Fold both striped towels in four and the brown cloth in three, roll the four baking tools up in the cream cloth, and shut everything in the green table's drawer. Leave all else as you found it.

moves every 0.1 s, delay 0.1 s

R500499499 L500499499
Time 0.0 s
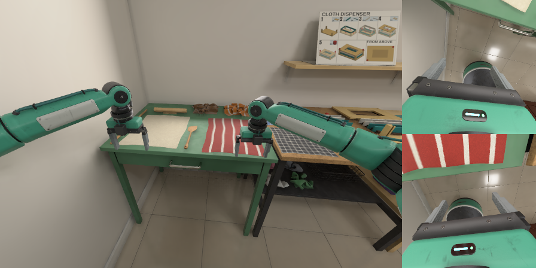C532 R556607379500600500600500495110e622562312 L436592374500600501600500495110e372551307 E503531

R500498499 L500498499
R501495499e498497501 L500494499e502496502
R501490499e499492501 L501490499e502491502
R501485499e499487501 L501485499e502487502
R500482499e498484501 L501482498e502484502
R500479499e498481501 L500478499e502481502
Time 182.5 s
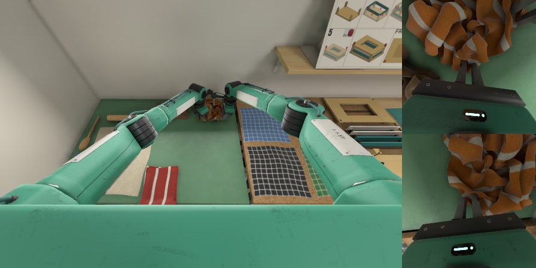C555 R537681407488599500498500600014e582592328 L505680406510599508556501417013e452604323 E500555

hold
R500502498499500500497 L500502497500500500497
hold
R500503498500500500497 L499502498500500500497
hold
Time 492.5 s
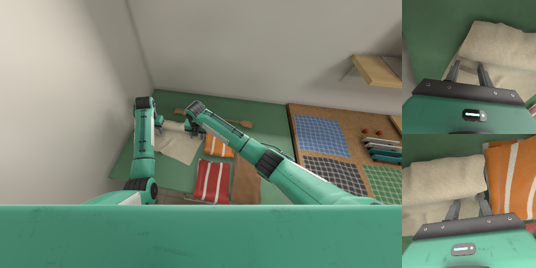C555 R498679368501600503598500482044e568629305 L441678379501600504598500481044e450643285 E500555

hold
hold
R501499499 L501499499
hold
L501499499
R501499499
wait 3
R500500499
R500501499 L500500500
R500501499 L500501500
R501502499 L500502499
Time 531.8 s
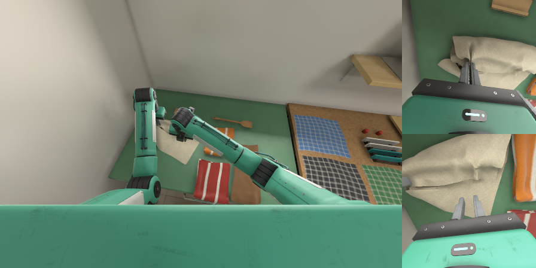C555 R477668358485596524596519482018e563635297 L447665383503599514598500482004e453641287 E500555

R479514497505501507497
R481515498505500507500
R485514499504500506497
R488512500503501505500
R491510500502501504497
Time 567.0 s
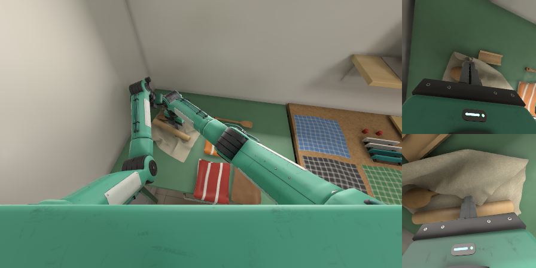C555 R470679383500600500586500450000e530608313 L449664414527588540596479482003e450632301 E500555

hold
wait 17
R501497499
R501496499501501500500
R501493499
R501492498
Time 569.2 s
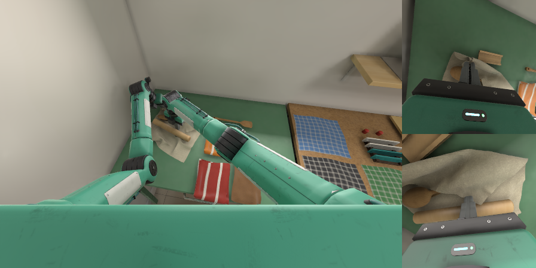C555 R470678384500600500586500449000e530608313 L449664414527588540596479482003e450632301 E500555

R500491499
R500492499
R500493499
R501495498
hold
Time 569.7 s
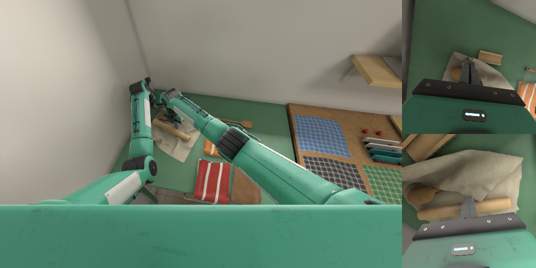C555 R470675384500600500586500449000e531609313 L449664414527588540596479482003e450632301 E500555

hold
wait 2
R501498499
R501498499500501500540
R500499499500501500540
R500499499500500500540
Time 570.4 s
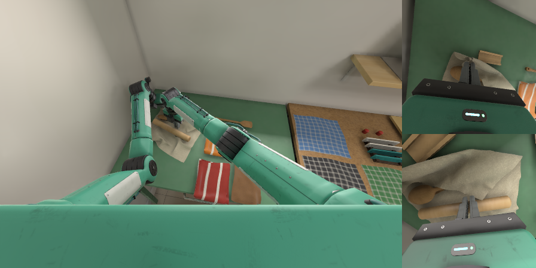C555 R469674384500600500586500448016e531608313 L449664414527588540596479482003e450632301 E500555

R499499500500500500540
R499499500e495490504
R499499500e495489505
R500499500e495491505
R499498499
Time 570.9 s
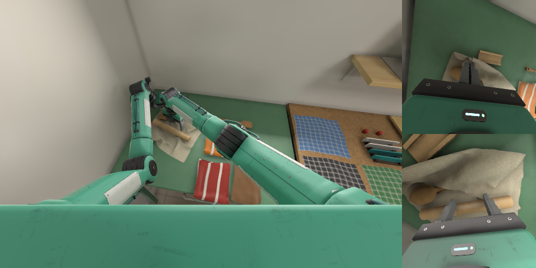C555 R468675384500600500586500448067e530606314 L449664414527588540596479482003e450632301 E500555

hold
hold
hold
hold
Re498492505
Re501489507
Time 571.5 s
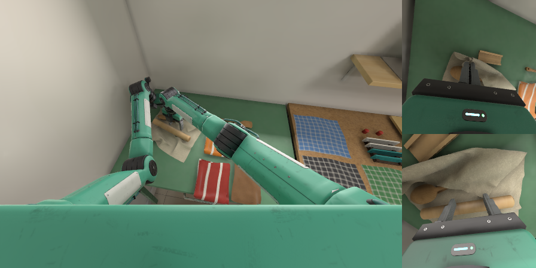C555 R468675384500600500586500448067e530605315 L449664414527588540596479482003e450632301 E500555

Re501489508
R501498499e500489507
R501498499e498491505
R501499499e497493503
hold
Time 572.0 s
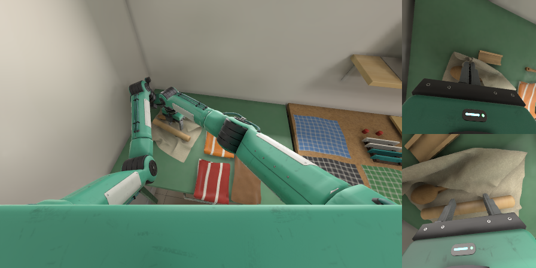C555 R468675385500600500586500448067e532601318 L449664414527588540596479482003e450632301 E500555

R502501498
R501502498
R501503498500499500500
R501502498
R501502498
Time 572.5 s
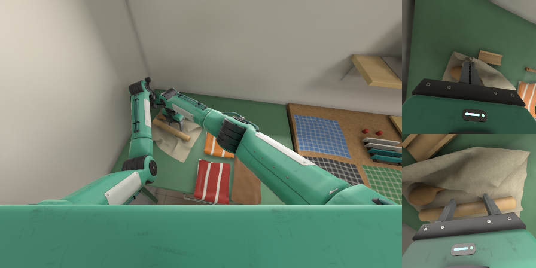C555 R468676384500600500586500449067e531600318 L449664414527588540596479482003e450632301 E500555

R501503498
R502503498
R502503498
R502502498
R501502498
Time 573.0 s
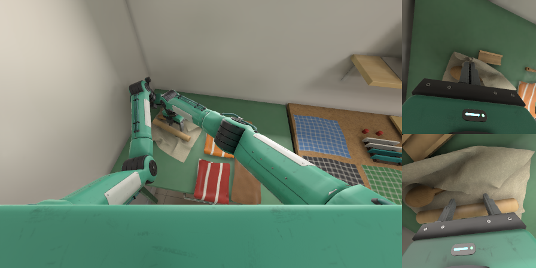C555 R468679384500600500586500449067e529601317 L449664414527588540596479482003e450632301 E500555

R502503498
R501502498
R501502498
hold
R502500498
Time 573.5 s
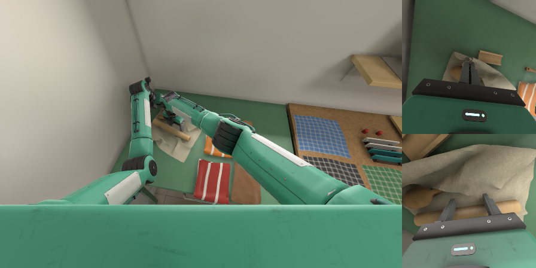C555 R468681384500600500586500449067e527600317 L449664414527588540596479482003e450632301 E500555

R502499498
hold
hold
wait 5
R501498498501500502500
R501497498501500504500
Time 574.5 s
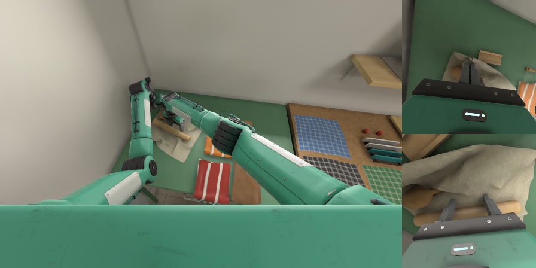C555 R468681384500600500586501449067e529601317 L449664414527588540596479482003e450632301 E500555

R501498498501500503500
hold
hold
hold
R502499498500500500497
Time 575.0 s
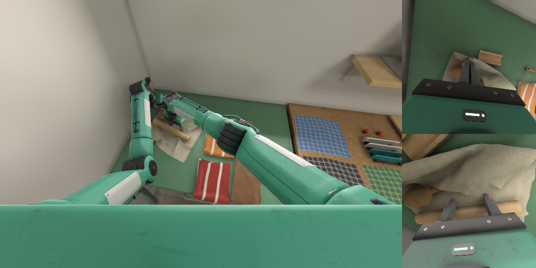C555 R468680384497600501586503449067e531602317 L449664414527588540596479482003e450632301 E500555

R504499497
R504499497500500501497
R504499497
R505499497500500500497
R504499497
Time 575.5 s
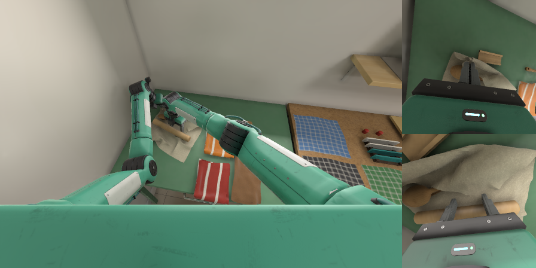C555 R469680384497600501586503449058e533604317 L449664414527588540596479482003e450632301 E500555

R504499497501500500497
R504499497
R504499497500500500497
R503499497
R503499497500500501497
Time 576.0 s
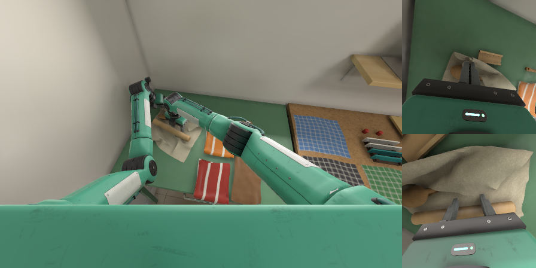C555 R470680383497600501586503449052e537605318 L449664414527588540596479482003e450632301 E500555

R504499497
R504499497500500500497
R504499497
R504499497500500500497
R504499497
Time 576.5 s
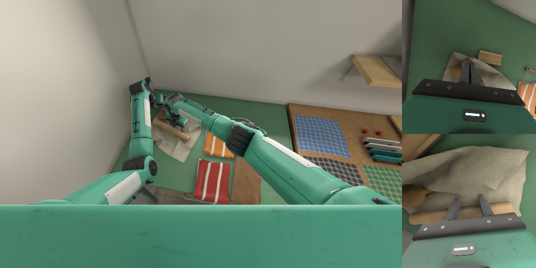C555 R471680382497600501586503449042e539607318 L449664414527588540596479482003e450632301 E500555

R503499497500500500497
R503499497
R503499497500500500497
R504499497
R504499497500500500497
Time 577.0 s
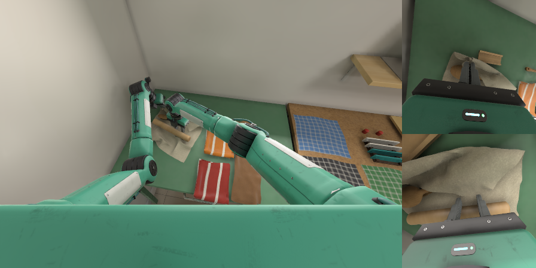C555 R473680381497600501586503449036e542608318 L449664414527588540596479482003e450632301 E500555

R504500498
R503499497500500501497
R503499497
R503500498500500500497
hold
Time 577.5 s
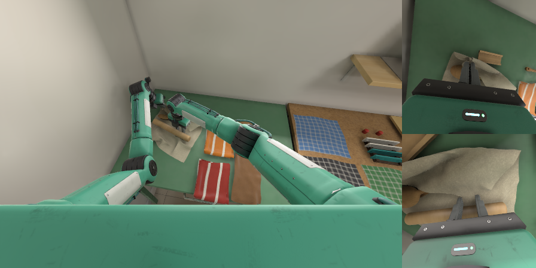C555 R474680380497600501586503449027e544609318 L449664414527588540596479482003e450632301 E500555

R501499499500500500497
hold
R501499499500500500497
hold
R500499499501500500497
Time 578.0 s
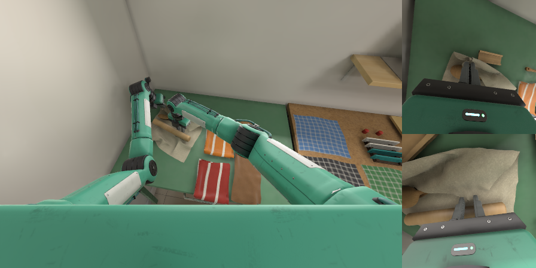C555 R474680381497600501586503449021e544609318 L449664414527588540596479482003e450632301 E500555

hold
R501499499500500500497
hold
R501499499500500501497
hold
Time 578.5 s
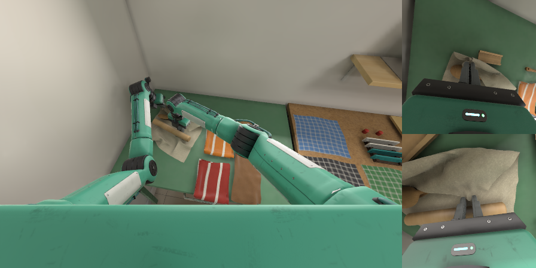C555 R474680381497600501586503449012e544609318 L449664414527588540596479482003e450632301 E500555

R501499498500500500497
hold
R500499499500500500497
hold
R501499499500500500497
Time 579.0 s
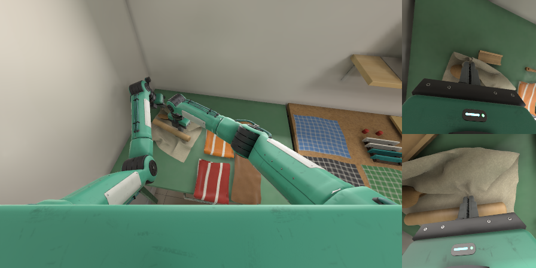C555 R474680381497600501586503449002e544609318 L449664414527588540596479482003e450632301 E500555

hold
hold
R501499499501500500507
hold
R501499499500500500507
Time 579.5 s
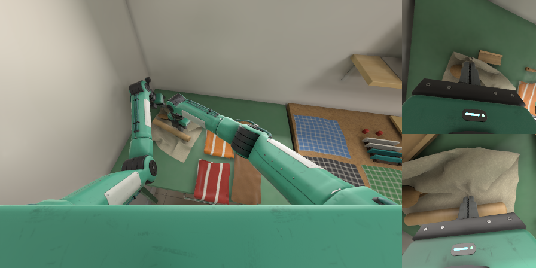C555 R474680381497600502586503449002e544609318 L449664414527588540596479482003e450632301 E500555

hold
hold
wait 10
R501497498500500500506
R501495499
R502493499500500499500
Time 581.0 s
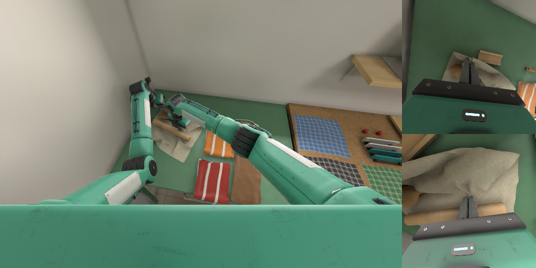C555 R474680380497600501586503449002e544609318 L449664414527588540596479482003e450632301 E500555

R502490500499500498500
R503488500500499498500
R503487501
R505486501502498499500
R506486502502498499500
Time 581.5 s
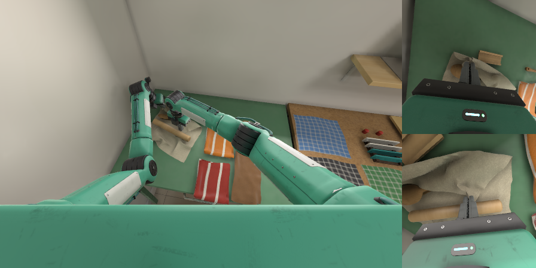C555 R475675381500600501587501450002e546607319 L449664414527588540596479482003e450632301 E500555

R506489502502498499500
R504491502502498499500
R504493502502498499500
R503494501
hold
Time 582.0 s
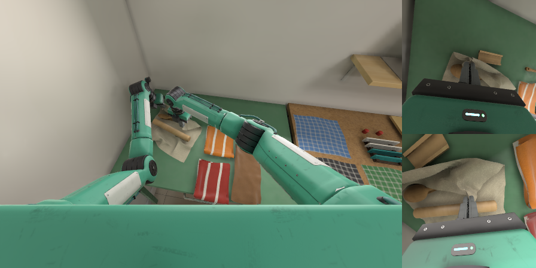C555 R477670383502600505589501454002e548606320 L449664414527588540596479482003e450632301 E500555

hold
R501499499
hold
hold
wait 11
R503497500501499500500
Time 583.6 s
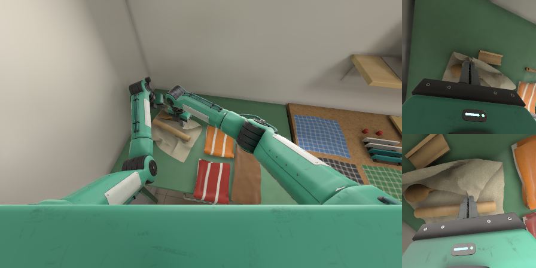C555 R477670383502600505589501454002e548606320 L449664414527588540596479482003e450632301 E500555

R505494501
R507491503502498500500
R509489504502498500500
R512488506502497500500e511493506 L500499500
R514486508503497499500
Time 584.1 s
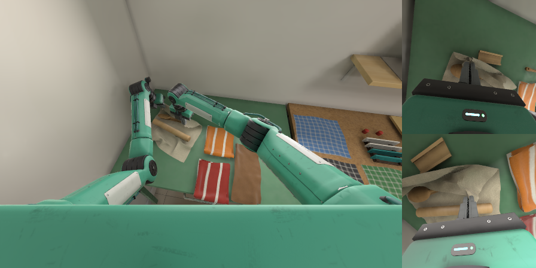C555 R481666385502600508590502456002e552606321 L449664414527588540596479482003e450632301 E500555

R515486509504496499500 L500498501
R515488509504496499500 L500499501
R516490510504496499500 L499499501
R517492511504496499500 L499499502
R517495512504496499500 L499499503
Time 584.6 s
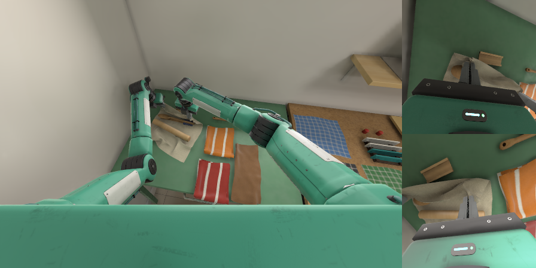C555 R489660391503599515593503464002e561603324 L448664416527588540596479482003e449631302 E500555

R518498512505497499500 L499500503
R517501512505497498500 L499501504501500500500
R517503512505497498500 L498501505502500500500
R516503513505497498500 L498502506
R516504512506497499500 L497504506501499500500
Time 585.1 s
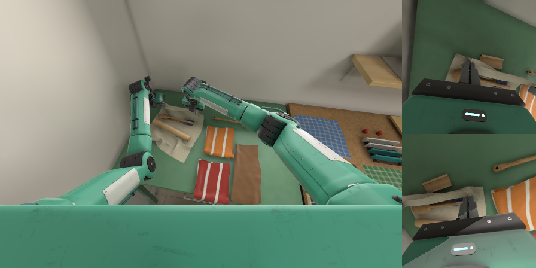C555 R497661397504597523595503469002e566603324 L447665418527587541596479482003e448629303 E500555

R517506513506498498500 L496505507501499500500
R518507513505498498500 L495505507502499501500
R519508514505498497500 L492505509
R520509514505499496500 L491506509502499502500
R521511513505499495500 L489507509502498502500
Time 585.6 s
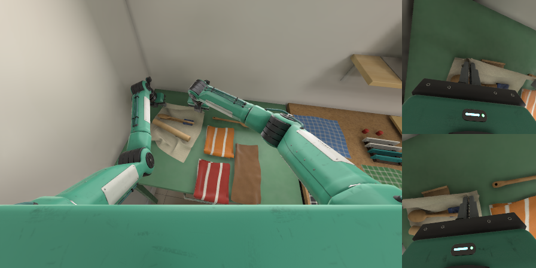C555 R502665405503594533597505476003e570603324 L448668422529586542595477481004e447627306 E500555

R521512513504499495506 L488508509502498503506
R522514512504500495500e499498501 L486507509503498503500
R522515511504501495506 L485507509503498503506
R522514510503501495500 L484508508
R520513508502501495506 L485507507502497504506
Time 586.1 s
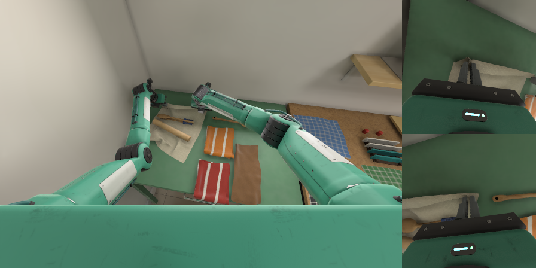C555 R506672412503591541599504484007e569604323 L449674427531584544595475480008e445623310 E500555

R520511506502502495500 L484504506
R507506503502500498497 L495503502501500502497
L500500500
hold
hold
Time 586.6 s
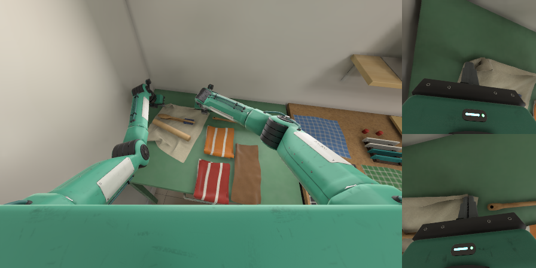C555 R511676414507590543598500483001e569605323 L444676429527585546596479482000e443622311 E500555

hold
R501499499500500500506 L500499498
hold
hold
R500498499500500500528
hold
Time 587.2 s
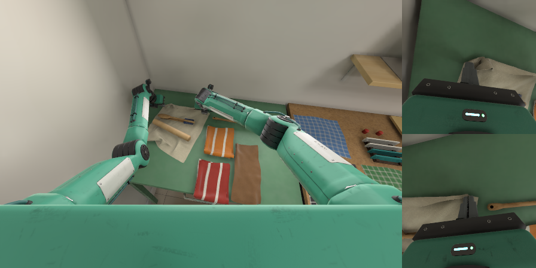C555 R511676414507590543598500482012e569605323 L444676429527585546596479482000e443622311 E500555

hold
hold
hold
hold
hold
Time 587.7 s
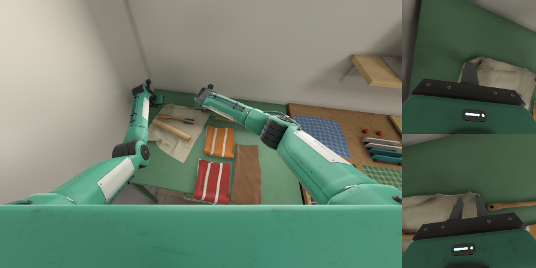C555 R511676414508590543598500482030e569605323 L444676429527585546596479482000e443622311 E500555

hold
hold
hold
R500499499
hold
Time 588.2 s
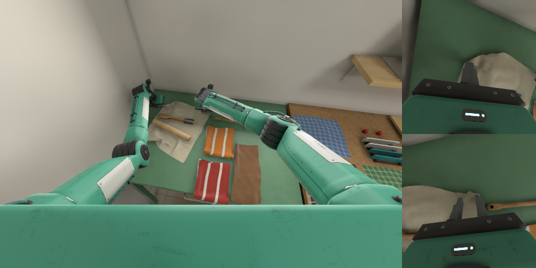C555 R511676414508590543598500482030e569605323 L444676429527585546596479482000e443622311 E500555

hold
R501494498 L500492499499500500540
R502489498499500500500 L499486498499500500540
R502482499498501501500 L497478497498500501536
R502477497497501501500 L496474494497501501500
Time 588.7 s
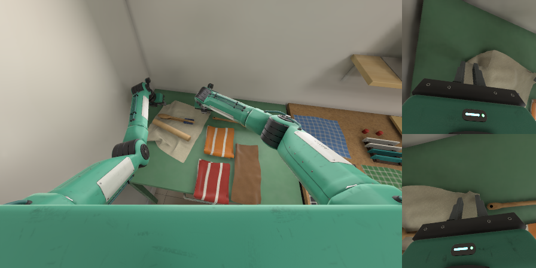C555 R511673414507590542598500482030e570604324 L444672429527585545596479482040e443622311 E500555

R498472489495500501500 L494470488496501503500
R493471480493500501500 L493471481495501504500
R490473472493500501500 L493473476495501504500
R488477466494500501500e509496501 L493478473496501504500
R486481463495500501500 L494483472496501504500
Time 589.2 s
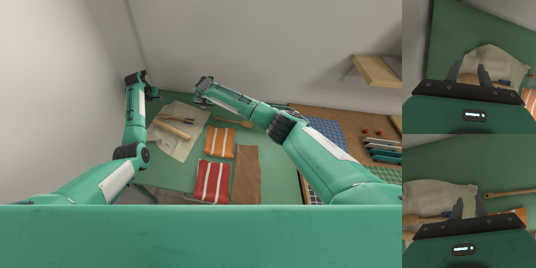C555 R509661407506594534598500482030e574601325 L441659422523589539597483482044e443624309 E500555

R487484463495500501500 L495486472496501504500
R486487462495500501500 L494488472496501503500
R485489462495500501500 L494490471496501503500
R484492461495500501500 L493493470496501504500
R483494460494501501500e496505498 L493495469496500504500
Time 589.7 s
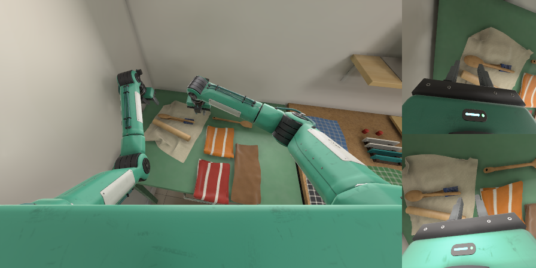C555 R501652386504597525598501482030e579603323 L437652406517593532598488482044e443632300 E500555

R482497460494500501500e494505498 L492497468496500505500
R482500461495500500500e493507497 L492500468497500505500
R482503461495500500500 L492502468497501505500
R481505463495500501500 L492503468496501506500
R480507464495500501500 L492504469496500506500e499511482
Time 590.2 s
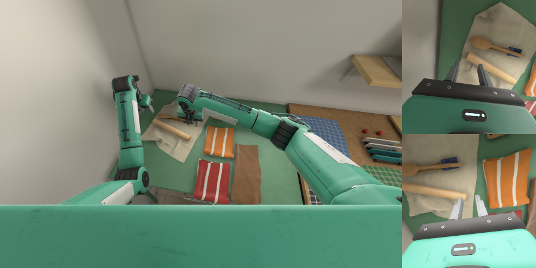C555 R492652368503598517598500482030e576606322 L433651391510596527598495482044e442638293 E500555

R480509463496500501500 L493507469497500505500
R480511464496500501500 L493509470497500505500
R481514466496500501500 L493510470497500505500
R483513471496500501500 L494510474497500505500
R486512476497500501500 L495510479498500504500
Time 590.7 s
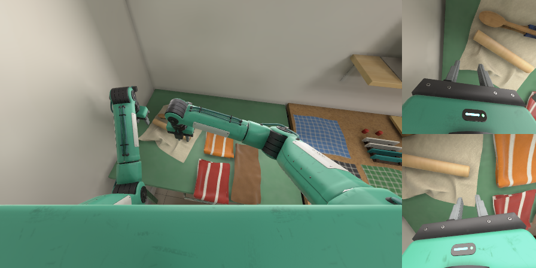C555 R482658349501600509598500482030e570614318 L429656376500598522598504482044e440645281 E500555

R490510482498500500500 L497508484498500503500
R493507486 L498505488
R496503493499500500500e497500500 L499502493499500501500
hold
hold
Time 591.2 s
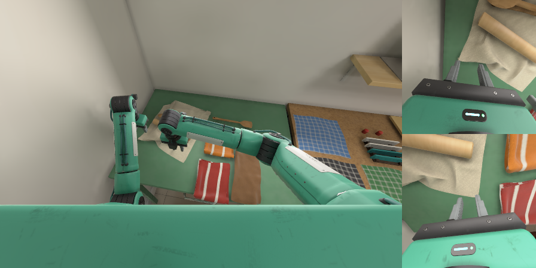C555 R476662341501600506598500482030e566617315 L427660368495598519598508482044e439648275 E500555

R501499499
R501499499500500501482 L501499499501500500468
R501499499501500501500 L503499498501500499500
R501499498 L507499496501500498500
R500500497502500501500 L512500494502500497500
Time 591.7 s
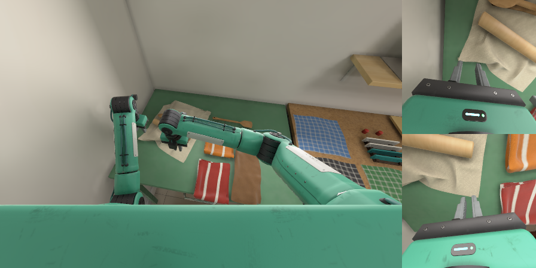C555 R476662341500600506598501482012e566617315 L427660368496598519598508482021e439648274 E500555

R500501497502500502500 L515501493503500496500
R500503497503500503500 L518503491504499495500
R500505497504500504500 L520505490505499493500
R500508496504500504500 L521509490505500492500
R500510496504500504500 L519511491505500492500
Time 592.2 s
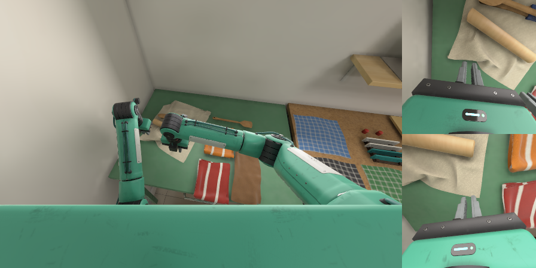C555 R476664340496599510598506482012e569619314 L435662364504597525598500483012e445651268 E500555

R499512497504500505500 L517514492505500491500
R500515498505501505500 L514516493506499491500
R500517498505501505500 L510518495506499491500
R500518498504500504500 L506520496506500492500
R501517498 L503518498504500495500
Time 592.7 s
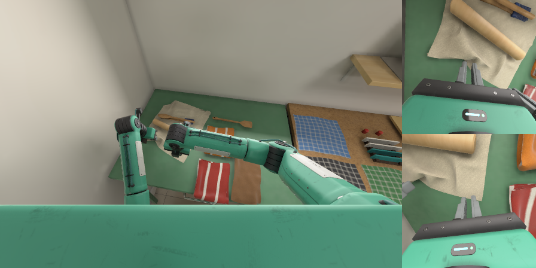C555 R475673339487597519597516482012e574625309 L443671361520591535597485483012e452653255 E500555

R501515499501500501500e502503497 L501516498
R500512499 L501513499
R500508500 L500508499
L500503499
R501500499
